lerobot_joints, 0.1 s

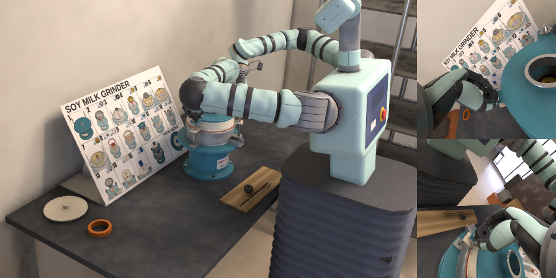R joints 91 54 -76 102 147 -76 -40, 429 -56 264, 0 0 -100, -50 87 0, 24, tips 13 21 104, 20 58 105, 5 58 105. L joints 94 50 -76 113 94 -114 140, 520 102 264, -1 0 -100, -94 -34 1, 23, tips 13 -22 104, 20 -57 105, 5 -58 105. Torso joints 217. Base. Camera -315 1410 978, 45 -76 -46, -85 -53 5
{"right_j1.pos": 91.3, "right_j2.pos": 54.3, "right_j3.pos": -75.5, "right_j4.pos": 101.8, "right_j5.pos": 146.5, "right_j6.pos": -76.4, "right_j7.pos": -40.4, "right_grip.pos": 30, "right_thumb_x.pos": 13.2, "right_thumb_y.pos": 21.2, "right_thumb_z.pos": 104.2, "right_index_x.pos": 20.2, "right_index_y.pos": 58.1, "right_index_z.pos": 104.7, "right_middle_x.pos": 5.4, "right_middle_y.pos": 58.1, "right_middle_z.pos": 104.5, "left_j1.pos": 93.5, "left_j2.pos": 50.1, "left_j3.pos": -76.2, "left_j4.pos": 112.7, "left_j5.pos": 94.3, "left_j6.pos": -113.8, "left_j7.pos": 140.0, "left_grip.pos": 29, "left_thumb_x.pos": 13.2, "left_thumb_y.pos": -21.5, "left_thumb_z.pos": 104.2, "left_index_x.pos": 20.1, "left_index_y.pos": -56.9, "left_index_z.pos": 105.5, "left_middle_x.pos": 4.8, "left_middle_y.pos": -57.9, "left_middle_z.pos": 105.1, "t1.pos": 216.9, "forward.pos": 0.0, "left.pos": 0.0, "turn_left.pos": 0.0}

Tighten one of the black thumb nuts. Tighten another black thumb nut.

{"right_j1.pos": 94.8, "right_j2.pos": 61.2, "right_j3.pos": -80.8, "right_j4.pos": 112.9, "right_j5.pos": 128.2, "right_j6.pos": -56.0, "right_j7.pos": -16.5, "right_grip.pos": 11, "right_thumb_x.pos": 14.2, "right_thumb_y.pos": 33.2, "right_thumb_z.pos": 101.2, "right_index_x.pos": 18.9, "right_index_y.pos": 53.8, "right_index_z.pos": 103.7, "right_middle_x.pos": 5.2, "right_middle_y.pos": 52.7, "right_middle_z.pos": 102.6, "left_j1.pos": 84.8, "left_j2.pos": 55.5, "left_j3.pos": -66.9, "left_j4.pos": 116.3, "left_j5.pos": 84.0, "left_j6.pos": -97.1, "left_j7.pos": 105.2, "left_grip.pos": 10, "left_thumb_x.pos": 13.7, "left_thumb_y.pos": -35.8, "left_thumb_z.pos": 100.5, "left_index_x.pos": 18.7, "left_index_y.pos": -49.6, "left_index_z.pos": 103.8, "left_middle_x.pos": 5.1, "left_middle_y.pos": -49.2, "left_middle_z.pos": 102.8, "t1.pos": 215.6, "forward.pos": 0.1, "left.pos": 0.2, "turn_left.pos": 0.0}
